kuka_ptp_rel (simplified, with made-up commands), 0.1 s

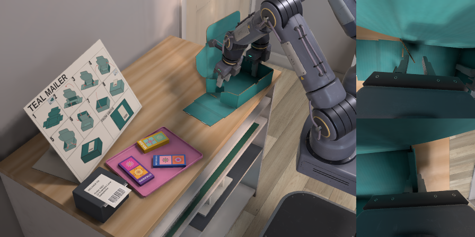R joints -28 49 -35 101 9 36 6, 473 -183 21, 1 -1 -100, -18 -98 1, 9. L joints -28 51 -8 92 -20 30 29, 531 -7 61, 25 -14 -96, -17 -98 10, 36. Torso joints 514. Base. Camera -83 1233 1040, 42 -63 -65, -83 -55 0

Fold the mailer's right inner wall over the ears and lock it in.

R: GRIP(0.0)
L: PTP_REL {A1 2.46, A2 -0.84, A3 0.91, A4 -0.26, A5 0.65, A6 2.85, A7 -2.67}
